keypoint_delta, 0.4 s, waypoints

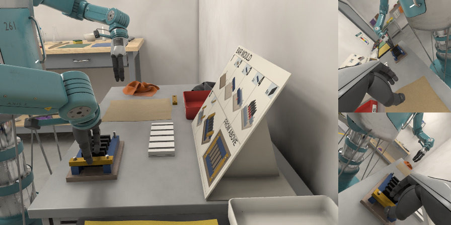R -197 319 625, -2 99 15, -8 -15 99, 26, tips 15 21 124, 20 62 125, 4 61 125. L -191 232 1053, -1 100 0, -18 0 98, 36, tips 15 -21 124, 21 -72 125, 4 -73 125. Base. Camera 383, -1 34 94, 100 3 0

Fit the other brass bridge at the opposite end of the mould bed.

R500475501501501496501499505t500500500i500500500m500501500 L500500500499500504501500496t500500500m500501500
